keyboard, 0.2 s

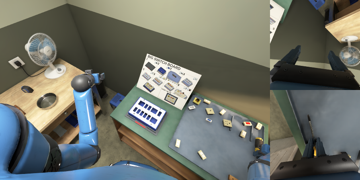R 755 836 122, 3 100 5, -82 0 57, 13. L -243 535 502, -7 62 78, -100 0 -9, 94. Base. Camera 854, 0 80 60, 100 0 0

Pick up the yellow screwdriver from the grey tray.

R> x13
